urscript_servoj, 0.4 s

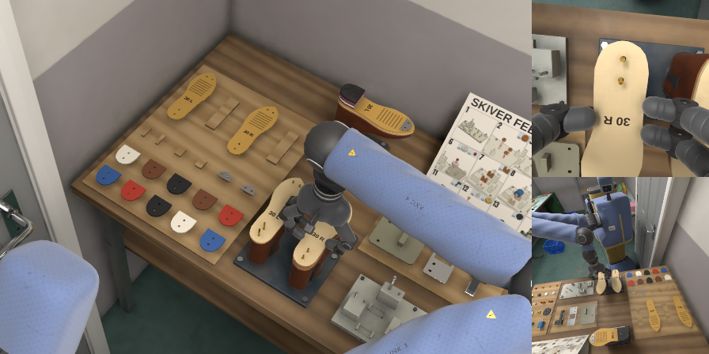R joints 139 50 -129 126 -74 24 84, 604 -317 150, 0 -1 -100, 26 97 -1, 44, tips 0 -35 159, 15 30 160, -15 32 160. Torso joints 500. Base. Camera -167 -329 1384, 58 10 -81, 28 -96 8
servoj([2.4210, 0.8726, -2.2515, 2.1974, -1.2951, 0.4177, 1.4588])
rq_move(182)
set_thumb([0.000, -0.035, 0.159])
set_index([0.015, 0.030, 0.160])
set_middle([-0.015, 0.032, 0.160])
set_torso([0.500])
set_base([0.000, 0.000, 0.0000])

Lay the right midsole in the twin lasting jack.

servoj([2.4069, 0.8752, -2.2520, 2.2029, -1.2886, 0.4009, 1.4645])
rq_move(207)
set_thumb([0.000, -0.025, 0.155])
set_index([0.015, 0.024, 0.158])
set_middle([-0.015, 0.023, 0.158])
set_base([0.000, 0.000, 0.0001])
